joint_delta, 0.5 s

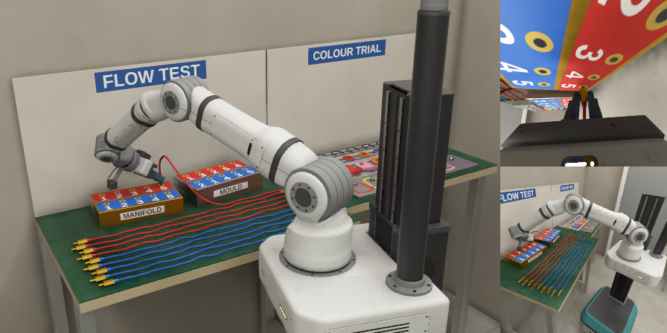R joints 53 65 61 -55 69 120, 345 -654 877, -62 -44 -65, 58 -82 0, 14. Torso joints 501. Base. Camera 451 1033 1532, -22 -91 -35, -97 24 -2

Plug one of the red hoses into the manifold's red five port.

R505519492508482496486 T499 B500500500
